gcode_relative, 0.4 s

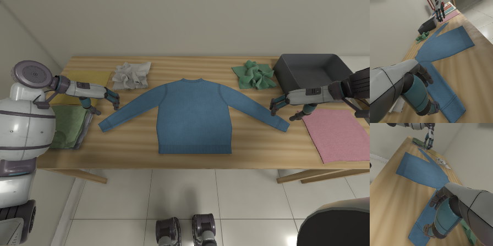R 494 -479 867, 1 0 -100, 52 85 0, 56, tips 21 19 153, 30 96 154, 6 96 154. L 614 311 861, 0 0 -100, -34 94 0, 56, tips 22 -19 153, 30 -96 154, 6 -96 154. Base. Head -6 60. Camera 200 -7 1381, 50 -5 -86, -11 -99 0

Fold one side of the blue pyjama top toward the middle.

T1 G91 G1 X2.3 Y-24.8 Z-10.0 A-0.3 B-0.3 C11.2 S56.2
T2 G91 G1 X-20.0 Y16.7 Z-7.6 A0.1 B0.2 C-13.8 S56.5
